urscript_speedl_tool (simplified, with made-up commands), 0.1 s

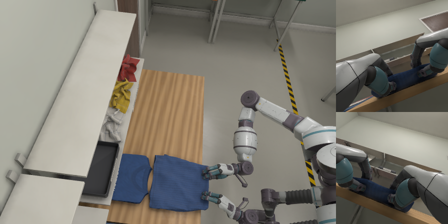R 310 1375 539, -88 41 -22, -43 -90 4, 2, tips 23 48 151, 30 70 153, 6 72 154. L 298 1380 430, -82 42 40, 44 90 -4, 2, tips 23 -49 152, 29 -72 154, 6 -71 154. Base. Camera 2194, 5 81 58, 100 -7 0

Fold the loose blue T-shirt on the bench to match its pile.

right: speedl(in_tool([0.010, 0.085, -0.031, 0.11, -0.01, 0.04]), a=5)
right: rq_move(255)
right: set_thumb([0.000, 0.000, 0.000])
right: set_index([0.000, 0.000, 0.000])
right: set_middle([0.000, 0.000, 0.000])
left: speedl(in_tool([0.010, -0.083, -0.031, -0.11, 0.01, -0.04]), a=5)
left: rq_move(255)
left: set_thumb([0.000, 0.000, 0.000])
left: set_index([0.000, 0.000, 0.000])
left: set_middle([0.000, 0.000, 0.000])
set_base([0.000, 0.000, 0.00])
